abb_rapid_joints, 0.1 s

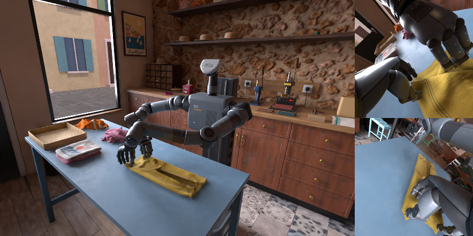R joints 19 72 -19 125 101 -70 -43, 455 -201 29, 1 1 -100, 8 100 1, 37, tips 17 20 124, 26 74 124, 6 73 124, -15 74 121. L joints 72 3 -48 57 80 -72 -41, 579 -198 27, 0 0 -100, 12 99 0, 38, tips 16 -20 124, 26 -74 125, 6 -74 124, -15 -74 121. Torso joints 536. Base. Camera 1111 549 562, -75 -59 -30, -62 78 2
T_ROB_R: MoveAbsJ [18.9,72.3,-19.0,124.9,101.0,-70.0,-42.8], vmax, fine, tool0;
T_ROB_R: g_MoveTo 37.3;
T_ROB_R: Set_thumb [17.0,19.7,123.5];
T_ROB_R: Set_index [26.0,73.6,124.4];
T_ROB_R: Set_middle [5.6,73.5,124.1];
T_ROB_R: Set_ring [-15.0,74.4,121.4];
T_ROB_L: MoveAbsJ [71.9,2.7,-48.3,56.8,80.1,-71.6,-41.3], vmax, fine, tool0;
T_ROB_L: g_MoveTo 37.8;
T_ROB_L: Set_thumb [16.5,-19.7,123.7];
T_ROB_L: Set_index [26.0,-73.8,124.9];
T_ROB_L: Set_middle [5.6,-74.2,124.4];
T_ROB_L: Set_ring [-15.0,-74.1,120.6];
Set_torso [536.5];
Set_base [0.0,0.0,0.0];

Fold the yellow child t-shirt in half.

T_ROB_R: MoveAbsJ [18.7,71.7,-19.9,124.6,100.0,-69.5,-43.1], vmax, fine, tool0;
T_ROB_R: g_MoveTo 37.2;
T_ROB_R: Set_thumb [17.0,19.5,123.5];
T_ROB_R: Set_index [25.9,73.7,124.4];
T_ROB_R: Set_middle [5.6,73.6,124.1];
T_ROB_R: Set_ring [-14.9,74.5,121.4];
T_ROB_L: MoveAbsJ [71.1,2.6,-48.6,56.7,79.8,-71.1,-41.8], vmax, fine, tool0;
T_ROB_L: g_MoveTo 37.5;
T_ROB_L: Set_thumb [16.6,-19.5,123.8];
T_ROB_L: Set_index [25.9,-73.9,124.9];
T_ROB_L: Set_ring [-14.9,-74.2,120.6];
